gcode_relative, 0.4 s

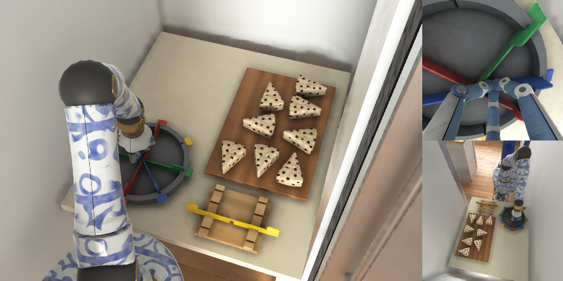R 492 170 31, 16 13 -98, 98 13 18, 0, tips 0 -6 145, 6 2 144, -7 6 146. Base. Camera -169 -293 1167, 54 20 -82, 30 -95 -3

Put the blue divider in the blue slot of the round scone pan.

G91 G1 X-0.2 Y0.0 Z9.5 A0.0 B0.0 C0.0 S2.2
M100 (thumb) 0.0 -22.8 14.4
M100 (index) 26.4 14.1 22.3
M100 (middle) -29.9 19.1 24.4
